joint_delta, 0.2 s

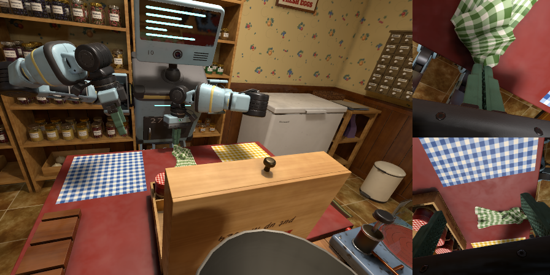R joints 150 58 -85 117 -60 93 153, 419 -215 185, 5 26 -96, -100 -2 -6, 100. L joints 134 11 -85 130 -84 88 -40, 299 -8 41, 9 -6 -99, 34 -93 9, 2. Torso joints 311. Base. Camera 1062 -180 468, -83 34 -45, 33 94 11

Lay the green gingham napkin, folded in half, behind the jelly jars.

L491495485505480496508499
